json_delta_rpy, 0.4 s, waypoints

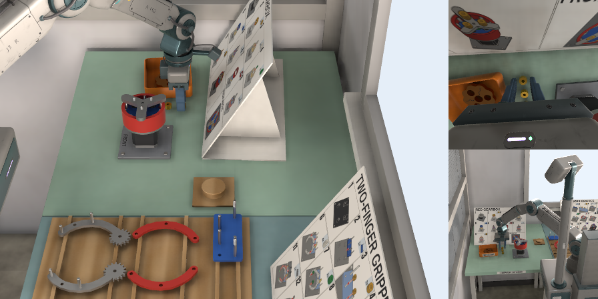R 506 464 15, 1 0 -100, 1 -100 0, 28. Base. Camera 631 -1023 1104, -1 77 -64, 100 1 0

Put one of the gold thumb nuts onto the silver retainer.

{"arm": {"position": {"x": 0.0, "y": 0.0, "z": -3.9}, "rotation": {"roll": 0.2, "pitch": 0.1, "yaw": 0.3}}, "base": {"forward": 0.0, "left": 0.1, "turn_left": 0.0}}
